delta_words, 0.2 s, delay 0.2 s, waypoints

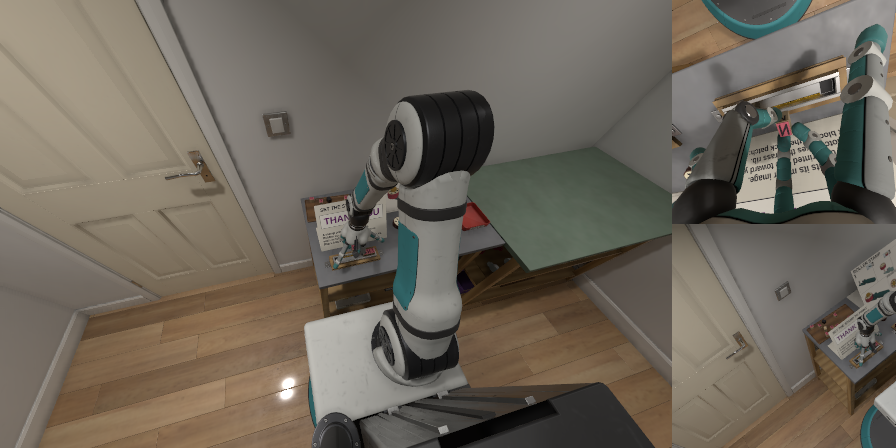R 71 753 454, -1 100 0, -53 0 85, 21, tips 0 -18 146, 105 -34 136, 10 14 146, -11 16 146, -109 -36 133. Base. Camera 818, 0 80 60, 100 0 0

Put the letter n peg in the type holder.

R right 20 down 2 away 16 ccw 3 tipright 1 close 15t500502499i503499497m499499499r502498499l500500500 B500500500
